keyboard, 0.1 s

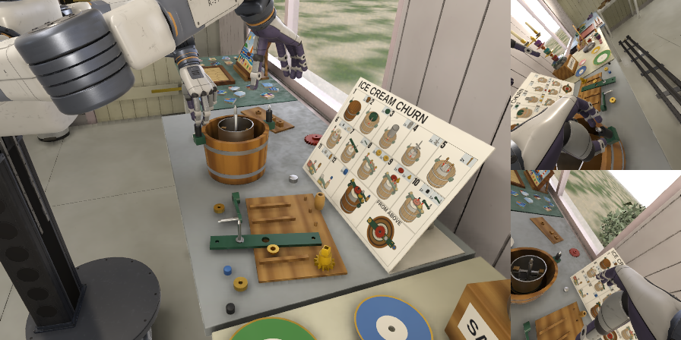R 37 229 743, 0 100 0, 68 0 74, 96, tips 15 -12 123, 21 106 124, 4 106 125, -13 107 122, -28 104 102. L -159 380 866, 1 100 -2, -53 2 85, 27, tips 14 -26 124, 24 -68 125, 6 -68 125, -10 -40 63, -22 -39 57. Base. Camera 1341, 0 53 85, 100 0 0

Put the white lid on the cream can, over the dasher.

L> a1 r6 w16 z11
